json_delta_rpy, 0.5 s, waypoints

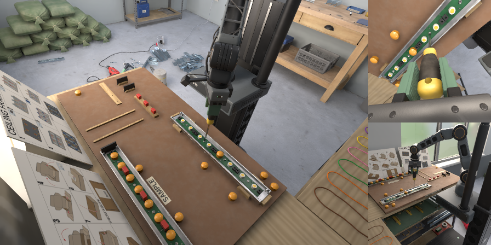R 395 247 209, 0 0 -100, -58 -81 0, 31. Base. Camera 850 581 680, -50 -50 -71, -77 64 9

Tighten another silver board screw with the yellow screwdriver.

{"arm": {"position": {"x": -0.2, "y": 1.8, "z": -0.8}, "rotation": {"roll": -0.5, "pitch": -0.1, "yaw": 65.0}, "grip": 0.23}}
